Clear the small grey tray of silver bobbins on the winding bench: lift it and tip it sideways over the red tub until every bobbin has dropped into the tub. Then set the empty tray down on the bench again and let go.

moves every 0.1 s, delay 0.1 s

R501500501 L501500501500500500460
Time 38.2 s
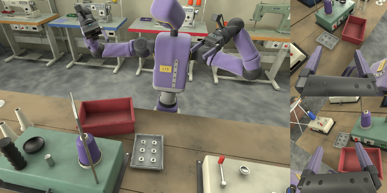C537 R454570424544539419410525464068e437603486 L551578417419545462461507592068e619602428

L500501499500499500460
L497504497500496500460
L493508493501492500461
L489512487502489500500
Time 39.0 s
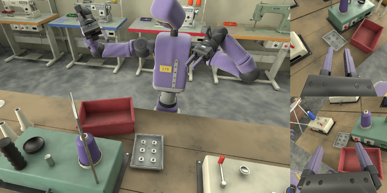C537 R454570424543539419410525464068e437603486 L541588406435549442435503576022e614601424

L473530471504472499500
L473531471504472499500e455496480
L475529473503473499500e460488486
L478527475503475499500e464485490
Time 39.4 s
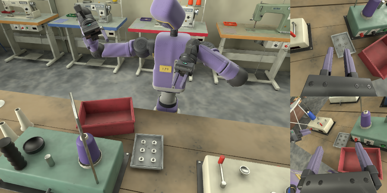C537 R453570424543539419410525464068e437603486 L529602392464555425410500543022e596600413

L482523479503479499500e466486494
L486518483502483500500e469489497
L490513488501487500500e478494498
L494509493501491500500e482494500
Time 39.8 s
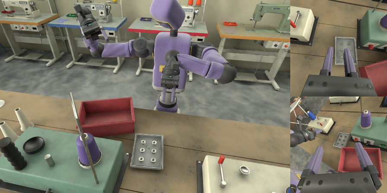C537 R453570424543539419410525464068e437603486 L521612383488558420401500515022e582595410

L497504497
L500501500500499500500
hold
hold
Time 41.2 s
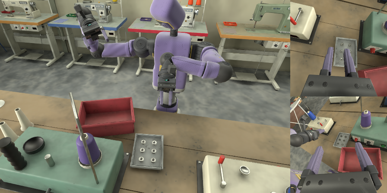C537 R453570425544539419410525464068e437603485 L519613382493559419400500509022e577593410

R502510501e500509503 L501510501e497517498
R501517501e500516500 L501517500e498523497
R501522501e500523497 L501522500e498527497
R502524500e500525496 L502523501e498528497
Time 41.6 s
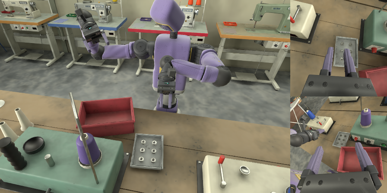C537 R453575424544539419410525464068e437607486 L519618382493559419400500509022e577599410

R502521501e500521497 L502520501e498525497
R502518502e499519498 L501519501e497523497
R502520502e499521497 L501520502e497524497
R502521501e499521498 L501521501e497525497
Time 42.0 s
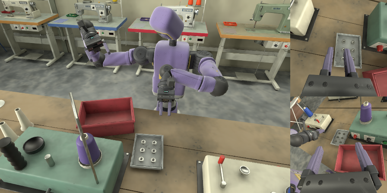C537 R453585424543539419410525464068e436617484 L519628381493559419400500509022e577610408

R501521501e499522498 L501521501e497526497
R501520501e499521498 L502520501e497525497
R502522501e499523497 L502521501e498526497
R502521502e499522497 L501520501e497525497
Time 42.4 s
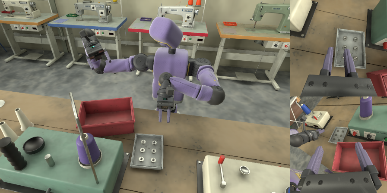C537 R453594424544539419410525464068e436627483 L519638381493559419400500509022e576622407

R502520502e499520498 L501520501e497524497
R502519502e499520498 L501519501e497524497
R502516502e499517498 L501516501e497522497
R502510502e499510502 L502510502e496518497
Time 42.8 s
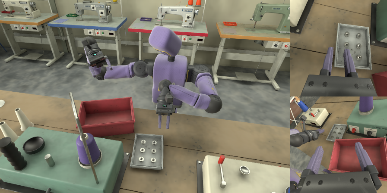C537 R454604424543539419410525464068e436637482 L519647381493559419400500509022e575633405

R502504502 Le497510498
hold
hold
R501500501
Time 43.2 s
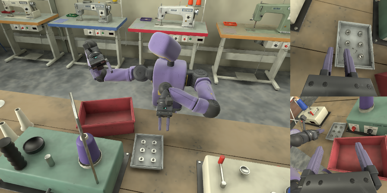C537 R454606425544539419410525464068e436640483 L519649382493559419400500509022e574637405

hold
hold
L501502499
L500506497e502499500
L499511493e503497500
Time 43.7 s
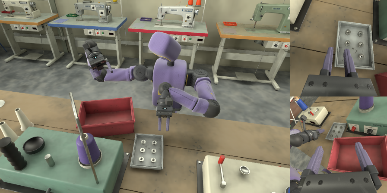C537 R454606425544539419410525464068e436640483 L519650381493559419400500509022e574637405

L499515489e504497500
L499519486e504497500
L498521486500500501500e503496500
L499521489e501496500
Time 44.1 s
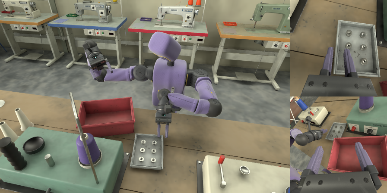C537 R454607425544539419410525464068e436640483 L518657376493559419400501509022e576636405

L500519493e500498500
L500516496e499502500
L501513499
L501509501
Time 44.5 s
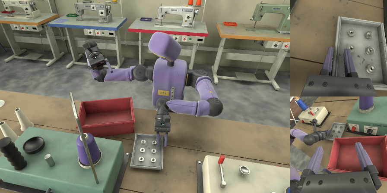C537 R454606425544539419410525464068e436640483 L517665372493558419400500509022e577635405

L501505501
hold
hold
L502500501500500500478
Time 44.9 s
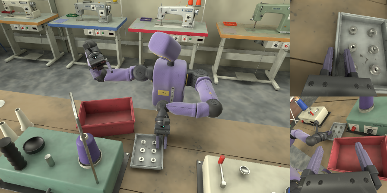C537 R454607425544539419410525464068e436640483 L517668372493559419400500509022e577637405

hold
hold
L501499501
hold
hold
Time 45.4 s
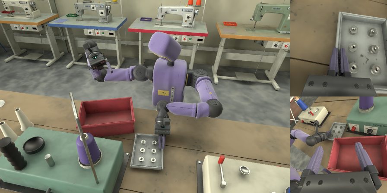C537 R454607425544539419410525464068e436640483 L517668372493559419400500509003e577637405

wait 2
R500497504 L501495501
R498494506 L501491501
R496490510 L501484501
R494486514 L501477501
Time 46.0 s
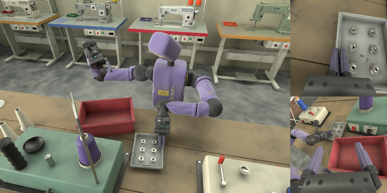C537 R453605426544539419410525464068e436639484 L517667372493559419400500509003e577636405

R491482518 L501471502
R488478521 L501467502
R486475524 L498464503500501501500
R486473526 L494463505500502501500
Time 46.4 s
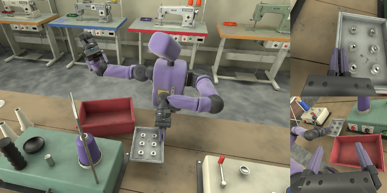C537 R448598433544539419410525463068e436631489 L517655373493559420400500509003e577630405

R486474525 L488462509499504500500
R487476523 L482463514499507500500
R490480519 L475469519500510501500
R493484514 L469476522500513501500
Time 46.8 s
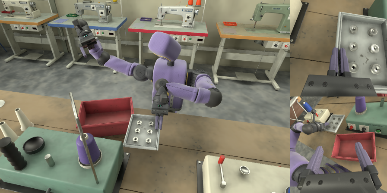C537 R441587444544539419410525463068e440618497 L512639376488559420401501516003e572621406

R496489510 L466483522499516501500e481489506
R498493506 L465489521499518501500
R500496503 L467495518500518501500
L470500516500518501500
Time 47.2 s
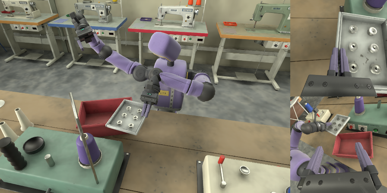C537 R438582448544539419410525463068e444611498 L497631385470559425407500538003e564616409

L471505513500518501500
L472509510500517501500
L474512509500515501500
L476512509499512501500
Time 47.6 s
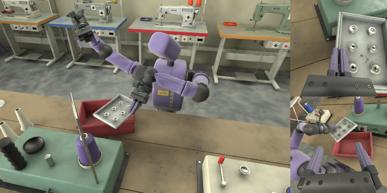C537 R438581448544539419410525464068e444611498 L483633391451559436421500561003e559619409

L482510507499508501500
L489506505500504501500
L496503504
L500501502500501500500
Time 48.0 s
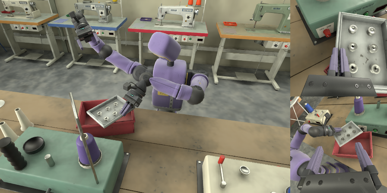C537 R438581448544539419410525464068e444611498 L474637394443559442429500570003e555622410

hold
hold
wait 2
R503500502
hold
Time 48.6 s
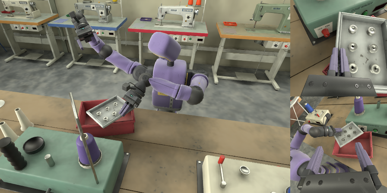C537 R438581448544539419410525464068e444611498 L473638394443559443430500571003e554622410

R502499502
hold
hold
hold
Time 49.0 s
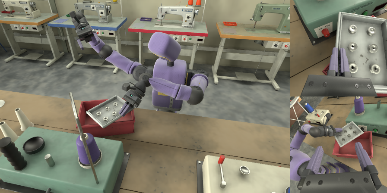C537 R438581449544539419410525464068e444611499 L473638394443559443430500571003e554622410

L501496499499502499500
L499493498497504498500
L496490496494507495500
L494486495491510492500
